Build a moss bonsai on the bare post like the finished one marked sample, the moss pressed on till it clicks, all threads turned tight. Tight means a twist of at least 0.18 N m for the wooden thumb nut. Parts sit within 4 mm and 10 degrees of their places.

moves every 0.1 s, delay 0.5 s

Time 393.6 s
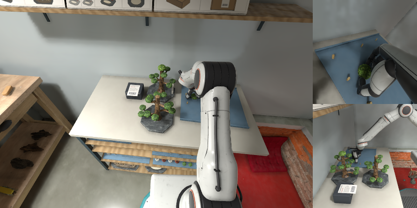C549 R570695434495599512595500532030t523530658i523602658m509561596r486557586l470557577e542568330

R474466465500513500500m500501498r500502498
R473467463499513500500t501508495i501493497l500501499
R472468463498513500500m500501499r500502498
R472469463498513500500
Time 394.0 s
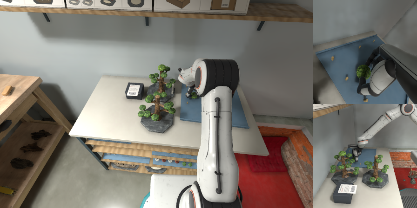C549 R567685430496599512596500528027t523533658i523600658m509563592r486558582l469558574e540561325

R472469463498513501500
R471468463498514501500
R468468464498514501500
R467471467498513501500
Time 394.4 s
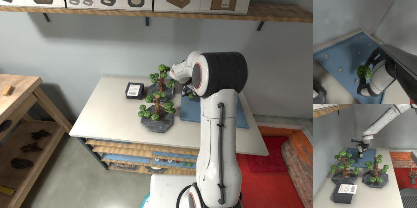C549 R556671415499599514600500509028t523532656i523599657m509564589r486560580l469560572e535550313

R463471469498513501500
R460472472498513501500
R457473476498513501500
R455476478498514501500
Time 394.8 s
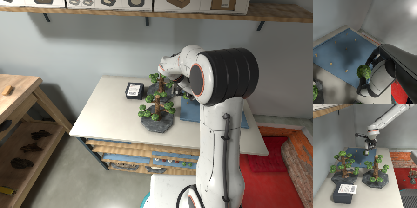C549 R544657399502599514599500488028t523532655i523599657m509564589r486561579l469560572e531543302

R453478481498514501500
R453479484498513501500
R460483487499510501500
R471488490499508501500
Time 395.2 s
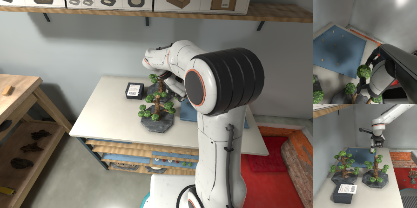C549 R527644387504599514595500469028t523532655i523599657m509564589r486561579l469560572e527541296

R485494494
hold
hold
hold
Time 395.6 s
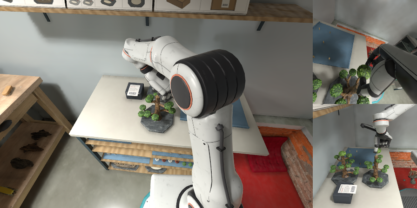C549 R508635379506599512588500452028t523532655i523599657m509564589r486561579l469560572e520543297

hold
R500499499
R508499502500501500500
R520500508
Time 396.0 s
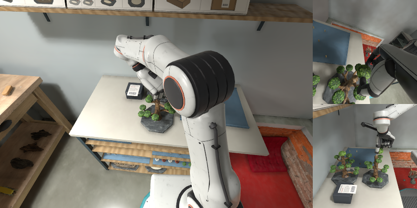C549 R504634378506599511586500449028t523532655i523599657m509564589r486561579l469560572e519544298

R534504515500502501500
R544510519500503501500
R549520521500504500500
R548530521500504499500
R544540519501504499500
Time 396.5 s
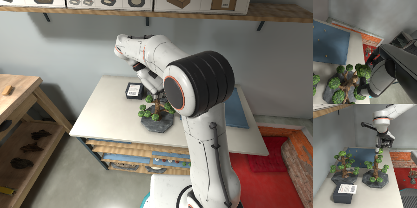C549 R506634379506599511585500448028t523532655i523599657m509564589r486561579l469560572e520544299

R536546515501504500500
R530550512501504500500
R526552511501503499500
R524551510502503499500
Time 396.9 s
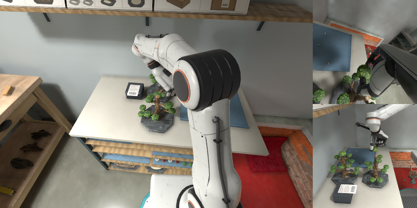C549 R524641388506599510583500444028t523532655i523599657m509564589r486561579l469560572e525547306

R523551509502503500500
R521546509501503500500
R516536507501502500500
R510523504501501500500t502508498
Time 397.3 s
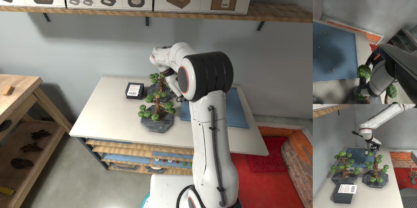C549 R539662395507599509579500439028t523532655i523599657m509564589r486561579l469560572e528555318

R504509501
hold
hold
hold
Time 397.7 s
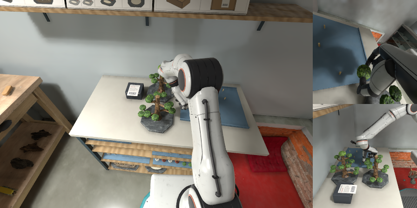C549 R549683400508599508576499435028t523532655i523599657m509564589r486561579l469560572e530566328

R500503499t501507498i501494498
R501507499t501506498i501495498
R501510499t501505498
R500511499i500496498
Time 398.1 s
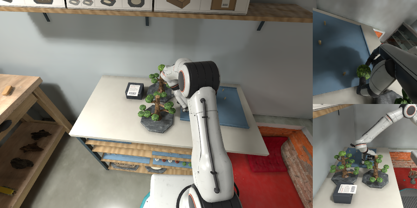C549 R550688401508599509576500435029t524532656i523599657m509564589r486561579l469560572e530567329

R500510499t500504499m500500501r499500500
R501508499r499500501l501499501
R501506499m500499502
R501506499m500499502r500499502l501499502
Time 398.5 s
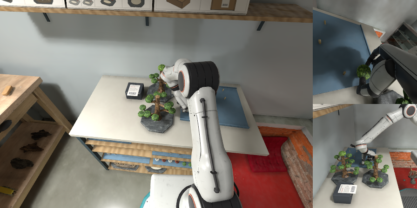C549 R550690401508599509576500435029t524532656i524599656m509564589r486561579l469560572e530568330

Rm500499502
R501505498t501503501i501495499m500500502r500499502
Rl501500501
hold
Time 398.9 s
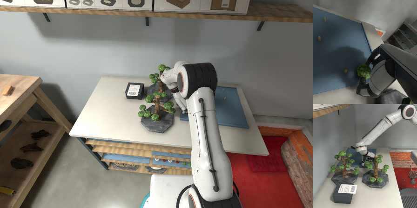C549 R550693401508599510576500435029t524532654i523600656m509564590r485561580l469559573e530570331

Rt500502500i500496499
Rt500501500i500499500l500500499
Rt500499500i500500501
Ri500501503
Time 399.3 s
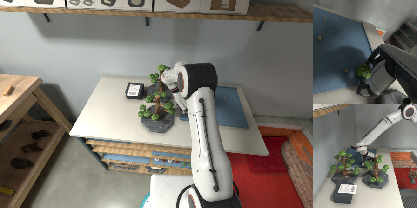C549 R550694401507599510576501435029t523532654i523601656m509563592r486560582l469558574e530569331

Rt499497502i499501504
Rt498497504i499501505
Rt499496507i499502507
Rt501496507
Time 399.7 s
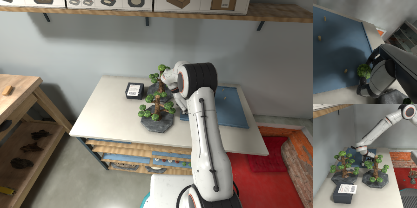C549 R550694401507599510576501435029t523532653i523602656m509563593r486559583l469558574e530569331

Rt499498504i499504506
hold
Ri499505504
Ri499506503
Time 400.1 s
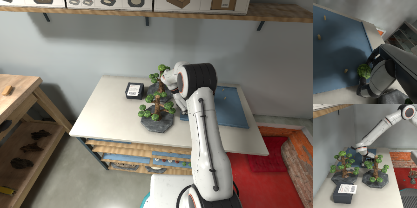C549 R550694401508599509576500435033t522529656i522603662m509563593r486559583l469558574e530570331

Rt501500500
Ri499507503r501500500l499500500
Ri499508503
R501504498i499508502
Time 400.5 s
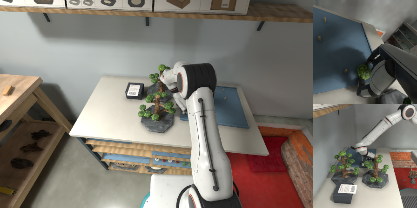C549 R550694401509599509576499435035t521527660i522603665m509563593r486559583l469558574e530570332

R501501499i499509502r499500500l501500500
R501498500
R501497500
R500499501
R500501501i500501500
R500503500i500499499
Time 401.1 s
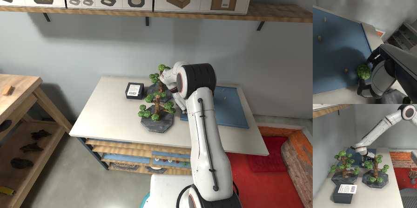C549 R550693401509599509576499435035t522527660i522604666m509563593r487560583l468558574e530570331

R500504499i500497499
Ri500496499
Ri500495500
R500502500i501494500
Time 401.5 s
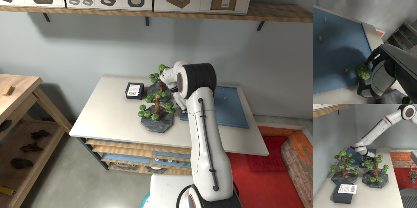C549 R550693402508599509576500434039t522527660i521612668m509563593r486559583l469558574e530570331

R500502500t501503497i502492495m500499513r500498511l502497511
R500503499t501506494i502492491
R500504499
R501502499t500501500i500500501l500500502
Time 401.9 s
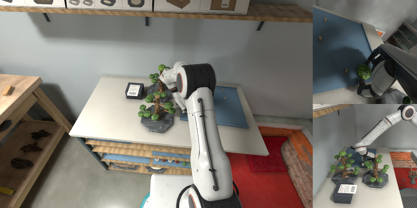C549 R550693402509599509576499434039t522527660i521611666m509563593r486559583l469558574e530571332

R501502499t499500504i500498503m500500499r500500499l500500499
Rt499501503i500495502m500499495r500500496l501500496
Rt500503501
Rt501504498i501496498m500500495r500500496l501501496
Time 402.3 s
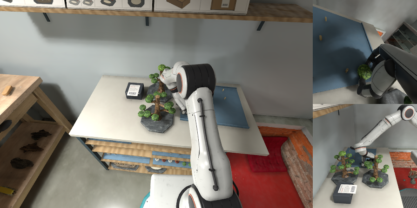C549 R550695402508599509576500435031t523531657i523603659m509562604r486557593l470555584e530571332

Rm500500495r500500496l501501496
Rt500504499r500501496
Rm500500496r500501496l500501497
R500499499i500495500m500500496r500501496l500501497
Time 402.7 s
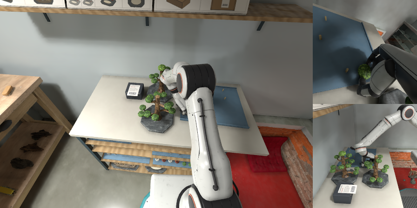C549 R550695402508599509576500435031t522531659i522603661m509562602r486557591l470555582e530571332

R499488498t501507499i501493499m500500496r500501496l500501497
R497474497i501492498m500501496r500501497l500501497
R491460494500499500500t501508498r500501497
R485452491500497500500m500501497r499502498l500501498
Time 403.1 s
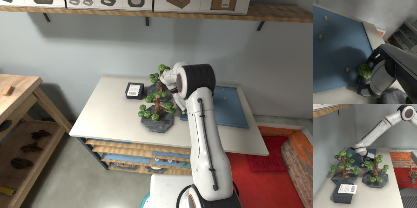C549 R550695402508599509576500435030t523531657i523603660m509562597r486558586l470556578e530571332

R481450490500497500500t500508497m500501498r499502498l500501498
R480449489500497500500l500501499
R478448488499497500500
R477448487499497500500
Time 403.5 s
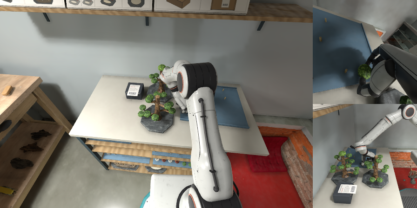C549 R549688401508599510576500435030t523531658i523602660m509562592r486559582l469558574e529565327

R474449487499496499500
R471453485499496499500
R464458481499497500500
R459465478499497500500
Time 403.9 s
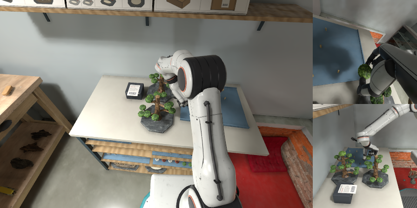C549 R540666397507599511579501439030t523532657i523602660m509564589r485560580l469559572e527554316

R454474477499497500500
R455483477499497500500
R461491479499497500500
R472497484
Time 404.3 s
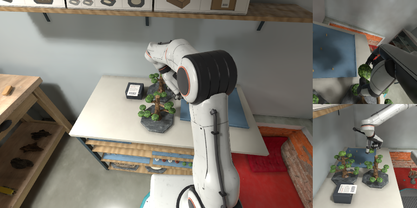C549 R528644391507599511582501443030t523532657i523602660m509564589r485560580l469559572e525546305

R485500491500499501500
hold
R501499499
hold
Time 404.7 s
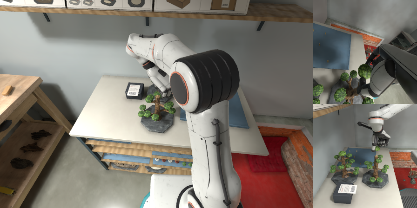C549 R509634381507599511585500447030t523532657i523602660m509564589r485560580l469559572e520544299

R501499500
R499502504
R497504508
R495506513
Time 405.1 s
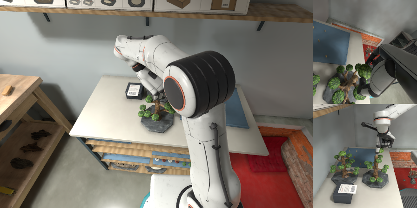C549 R504634378506599511586500449030t523532657i523602660m509564589r485560580l469559572e519544298

R495507515
R497507510
R499504503
R501502498
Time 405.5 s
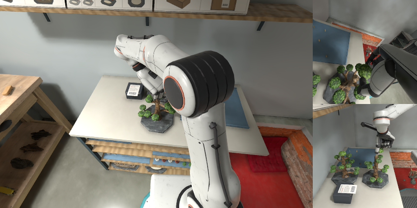C549 R503635379506599511586501449030t523532657i523602660m509564589r485560580l469559572e518545300

R501502498
R501503499
R501504499
R501505498
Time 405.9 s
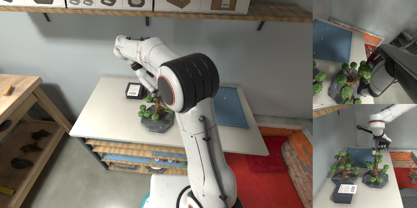C549 R501638384506599510586500448030t523532657i523602660m509564589r485560580l469559572e516549304

R501504498
hold
hold
hold
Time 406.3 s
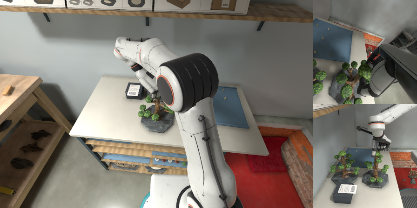C549 R501640384506599511586500449030t523532657i523602660m509564589r485560580l469559572e515549304

hold
hold
R502499499
hold
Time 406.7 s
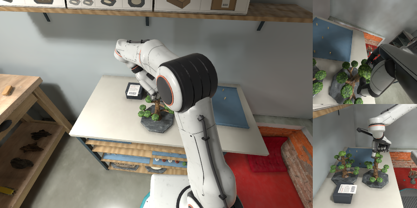C549 R501641384506599511586501449030t523532657i523602660m509564589r485560580l469559572e515549304

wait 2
Rt501504499i501497499
Rt500499500i500499500
Rt499499502i499501502
Rt498499504i499501504
Rt502499505i499502505
hold
Rt502499502i500500501
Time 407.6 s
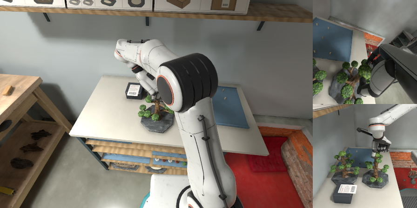C549 R501641384506599511586501449031t523531657i523603660m509564589r485560580l469559572e515549304

Rt498499501m500499502r500499502l500499502
R501496499m500499505r500498503
R501491498i500501499m500499508r500499505l502496504
R501490498t499499500i500501500m500500509r500499504l502496505
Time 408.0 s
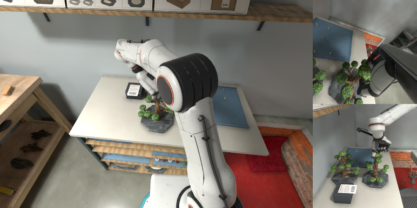C549 R501641384506599511586501449034t523529662i522605665m509564589r485560580l469559572e515549304

Rm500500509r500499509l501498508
Rm500499507
Rm500499505r500499507
Rr500500503l501500502
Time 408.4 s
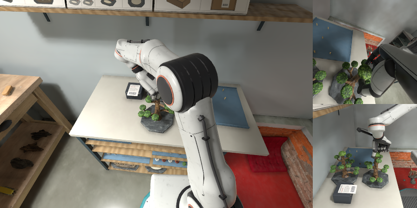C549 R501640384506599511586501449034t522528663i522604665m509563593r486559582l468558574e516548304

Rt502506491i502495491l501500502
Rt502511491i502489491r500500501
Rt500502500i500498500r500499500
Rt500506499i500495500m500500497r500500497l500501498
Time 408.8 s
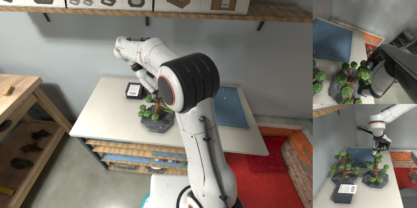C549 R501639384506599511586501449035t521527663i522606665m509562603r486558591l469555582e516548304

Rt501504496i501496496m500500496r500500496l501500496
Rt501504494i501496494m500500496r500500496l501500496
Rm500500496r500501496l501501497
R502499499t501506498m500501497l500501498
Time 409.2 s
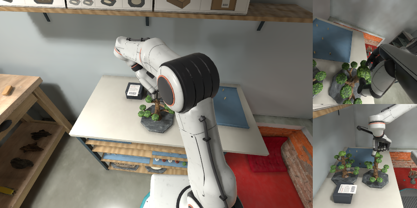C549 R501639384506599511586501449025t523534656i523599657m509561605r486557594l470555584e516548304

R502500499t501509498i501493498
R501502499i501492498m500500498r500501498l500500499
R501503499
R501504499t502511498i502491498
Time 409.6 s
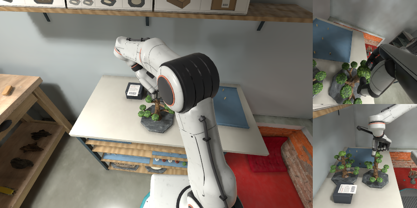C549 R501639384506599511586501449027t523533655i523600657m509561601r486557590l470556581e516548304

R501504499
R502505499t502512497i502490497m500501499r500500498l501501499
R502507499
R502508499t501513496i501489496m500501498l500501498
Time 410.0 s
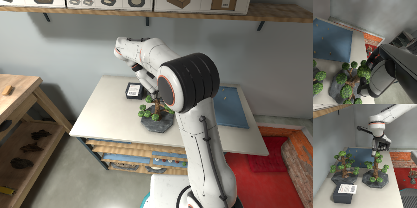C549 R501639384506599511586501449027t523533655i523600657m509562598r486558587l470557579e516548304

R502509499499500500500t502514497i502488497m500500498r499501499
hold
Rt502516496i502487496m500500498r500501498l501500499
hold
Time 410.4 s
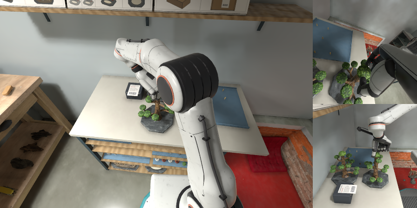C549 R501640384506599512586501448028t523532655i524600656m509562597r486559586l470557578e516548304

Rt502517495i502485495l501500499
hold
Rt502518495i502484495m500500499r499501499l500501499
R502508500
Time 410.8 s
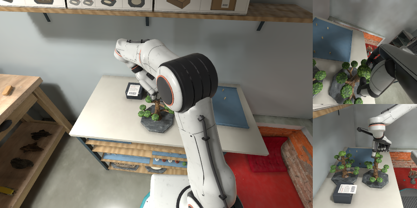C549 R501641384506599511586501448028t523532655i524600656m509563593r486559583l470558576e515549305

R502511500t502520495i502483495m500501498r499501498l500501498
R502512499
Rt503521494i503482494m500501498r500501498
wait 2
R502502500t501511498i501490498
R502494500t500500501i500500501m500500501
R502493499t500499500
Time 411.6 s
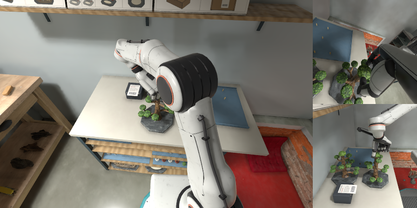C549 R500641384506599512586501448029t523532654i524600655m509564590r486561581l469559573e515549305

R502495499t500498500i500502502
R502500499t498497502i499503504
R501502499i499503505
R501505499t496496508i498504507m500498506r500500504l500500503
R501506498t497498507i499503505m500498510r500497508l501497507
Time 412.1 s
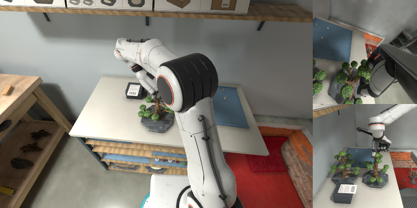C549 R501640384506599511586500448029t523532655i523600657m509564591r486561580l469559573e516548304

Rm500498510r500498505l500498505
R501500499t500501501m500500507r500496506l501496505
Rm500500504r500498505l501498504
Rt503499500m500500503r500499506
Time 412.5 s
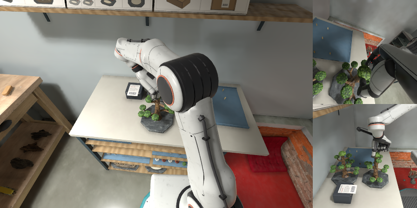C549 R501641384506599511586500448034t520528658i522604662m509563592r486561581l469559574e515549305

Rt504502496i501498495m500500502r500501504l501501504
Rt504504491i502495491
Rt502505492
Rt499499501i500498498
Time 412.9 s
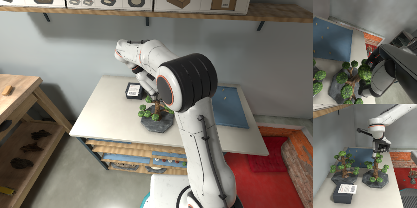C549 R501642384506599511586500448035t519528663i522606665m509562603r486556590l469555581e515549305

Rt499501504i500498502m500500499r500500499l500500499
Rt499502503m500500495r500500496l500500496
Rt501505498i501497499l501500496
Ri500497498m500500495r500500496l501501496
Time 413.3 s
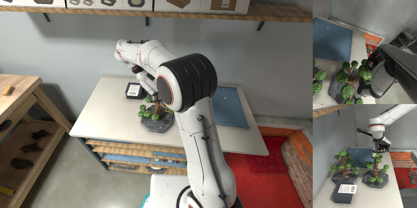C549 R501642384506599511586500448031t523530657i523602658m509562605r486557594l470556585e515549305

Rt501504498m500500496r500500496l501501496
Rm500500496r500500496
Rm500500496r500501496l500501497
R501497499m500501497l500501498
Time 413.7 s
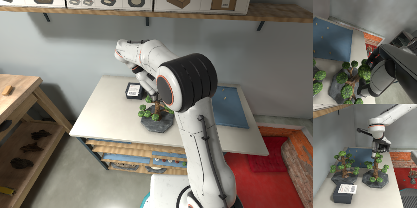C549 R501642384506599511586500448031t522530660i523602659m509562601r486557590l470556582e515549305

R501495499
R501495499r499502499
R501495499
R501496498
